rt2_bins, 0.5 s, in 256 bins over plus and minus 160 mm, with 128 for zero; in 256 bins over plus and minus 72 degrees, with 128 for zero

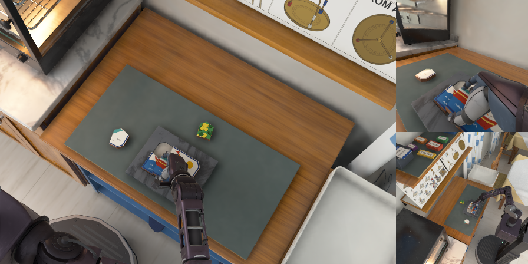R 430 -183 63, -17 52 -84, 95 31 0, 35, tips 12 8 105, 13 72 106, 6 38 53, -9 36 47, -18 35 42. Base. Camera 115 -467 1402, 33 17 -93, 53 -85 3

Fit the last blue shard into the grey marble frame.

0 128 128 118 127 128 128 193 128 125 128 127 130 128 128 128 128 128 128 128 128 128 128 128 128 128
